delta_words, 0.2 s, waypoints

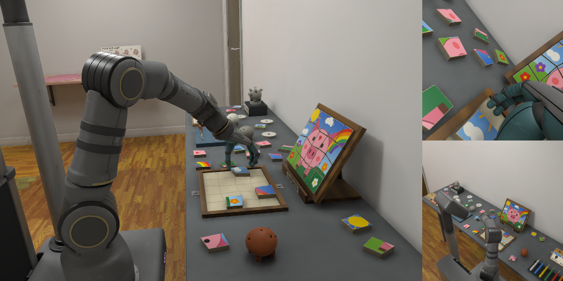R 68 386 870, 0 100 0, 97 0 25, 56, tips 13 3 105, 20 73 106, 6 72 106. Base. Camera 420, -2 33 94, 100 5 0

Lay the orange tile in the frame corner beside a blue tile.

R left 67 up 13 away 39 cw 10 open 6t500498500i500503500m500504500 B500499500
